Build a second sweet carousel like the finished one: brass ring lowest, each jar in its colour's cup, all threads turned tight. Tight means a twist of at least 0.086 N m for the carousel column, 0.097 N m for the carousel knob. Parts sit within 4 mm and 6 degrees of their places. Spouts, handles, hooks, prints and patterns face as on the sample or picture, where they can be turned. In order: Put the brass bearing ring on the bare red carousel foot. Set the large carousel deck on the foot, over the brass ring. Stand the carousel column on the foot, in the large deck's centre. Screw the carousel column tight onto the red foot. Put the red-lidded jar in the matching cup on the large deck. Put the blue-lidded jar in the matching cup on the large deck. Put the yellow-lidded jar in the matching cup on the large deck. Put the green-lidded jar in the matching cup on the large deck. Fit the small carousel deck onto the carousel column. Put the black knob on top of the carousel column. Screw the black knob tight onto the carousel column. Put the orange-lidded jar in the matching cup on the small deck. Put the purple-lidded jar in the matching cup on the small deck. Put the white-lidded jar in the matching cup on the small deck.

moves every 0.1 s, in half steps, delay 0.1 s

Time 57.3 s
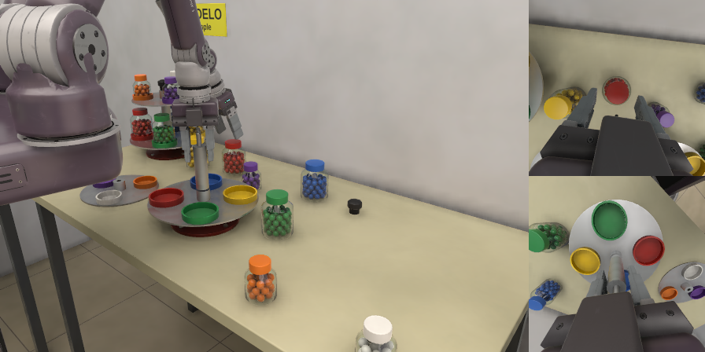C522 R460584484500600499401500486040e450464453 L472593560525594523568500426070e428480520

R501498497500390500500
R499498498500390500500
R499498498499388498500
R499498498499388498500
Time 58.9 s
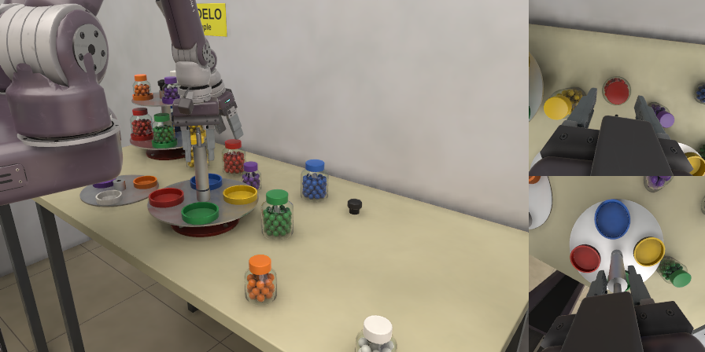C522 R460584484500600500598500522040e450464453 L472593560525594523568500426070e428480520

R499498498500388500500
R498498496501390497500
R498498496501388497500
R499498498500388500500
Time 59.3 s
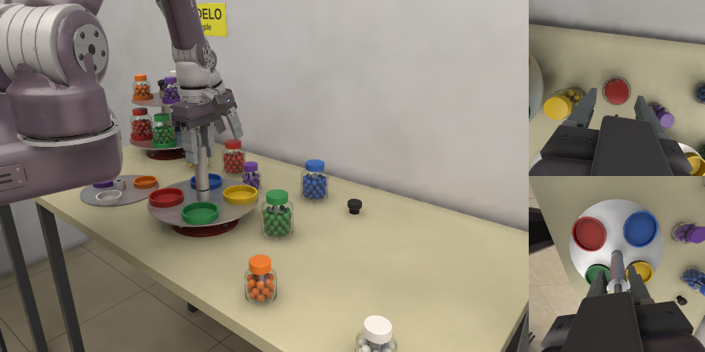C522 R460584484500600500552500586040e450465453 L472593560525594523568500426070e428480520

R501498497500388500500
R501498497499390498500
R499498498499388498500
R499500498500388500500
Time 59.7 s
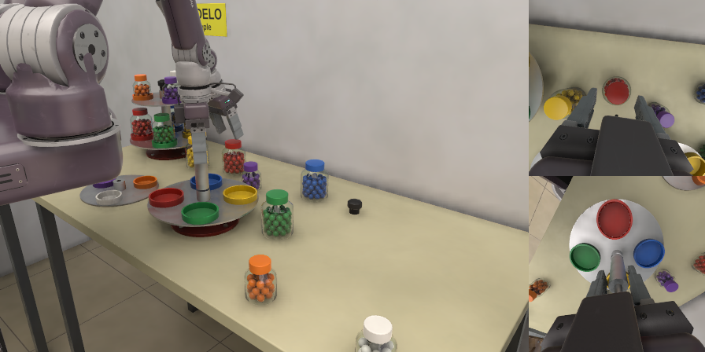C522 R460584484500600500473500596040e450465453 L472593560525594523568500426070e428480520

R498500496500396500500
R498498496502434499500
hold
R500498496500496500500
